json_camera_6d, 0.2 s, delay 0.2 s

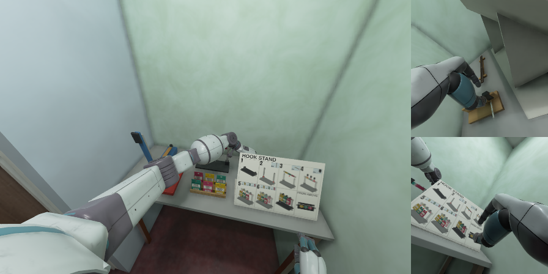R 358 405 523, 35 2 94, 20 -98 -6, 15, tips 21 33 153, 23 83 154, 8 54 93. L 292 183 939, 19 74 64, -98 8 20, 17, tips 22 -32 153, 23 -84 155, 9 -54 92. Base. Head 23 32. Camera 744, 0 -85 -53
{"right": {"position": [0.358, 0.405, 0.523], "rotation": [-0.916, -0.212, 0.342, 0.205, -0.977, -0.058], "gripper": 0.015, "thumb": [0.021, 0.033, 0.153], "index": [0.023, 0.083, 0.154], "middle": [0.008, 0.054, 0.093]}, "left": {"position": [0.292, 0.183, 0.939], "rotation": [-0.093, 0.665, -0.741, -0.977, 0.081, 0.196], "gripper": 0.017, "thumb": [0.022, -0.032, 0.153], "index": [0.023, -0.084, 0.155], "middle": [0.009, -0.054, 0.092]}, "base": [0.000, 0.000, 0.000], "head": [0.402, 0.558]}

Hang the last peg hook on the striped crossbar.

{"right": {"position": [0.358, 0.406, 0.524], "rotation": [-0.916, -0.213, 0.339, 0.206, -0.977, -0.058], "gripper": 0.015, "thumb": [0.021, 0.033, 0.153], "index": [0.022, 0.084, 0.154], "middle": [0.008, 0.054, 0.092]}, "left": {"position": [0.291, 0.204, 0.951], "rotation": [-0.094, 0.665, -0.741, -0.977, 0.080, 0.196], "gripper": 0.004, "thumb": [0.022, -0.040, 0.153], "index": [0.024, -0.075, 0.155], "middle": [0.009, -0.054, 0.092]}, "base": [0.000, 0.000, 0.000], "head": [0.402, 0.558]}
